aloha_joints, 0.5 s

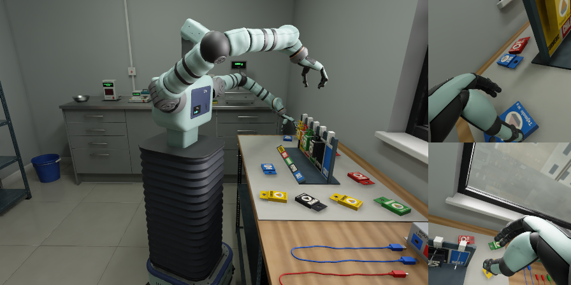R joints 123 45 -89 80 -103 70 -127, 565 12 431, 2 34 -94, 100 0 2, 34, tips 12 16 104, 18 63 105, 3 63 105. L joints 15 97 -49 77 -33 28 128, 408 601 69, 7 -21 -98, -99 -11 -5, 71, tips 13 3 105, 17 -81 106, 3 -81 106. Torso joints 301. Base. Camera 650 -1030 538, -41 85 -33, 90 43 0
[0.267, 1.697, -0.848, 1.351, -0.570, 0.490, 2.226, 0.88, 0.013, 0.003, 0.105, 0.017, -0.081, 0.106, 0.003, -0.081, 0.106, 2.145, 0.784, -1.557, 1.400, -1.805, 1.214, -2.209, 0.43, 0.012, 0.016, 0.104, 0.018, 0.063, 0.105, 0.003, 0.063, 0.105, 0.301, 0.000, 0.000, 0.000]

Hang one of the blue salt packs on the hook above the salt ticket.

[0.285, 1.676, -0.878, 1.307, -0.585, 0.512, 2.271, 0.89, 0.013, 0.002, 0.105, 0.017, -0.081, 0.106, 0.003, -0.082, 0.106, 2.144, 0.784, -1.557, 1.400, -1.805, 1.214, -2.209, 0.43, 0.012, 0.016, 0.104, 0.018, 0.062, 0.105, 0.003, 0.063, 0.105, 0.301, 0.000, 0.000, 0.000]
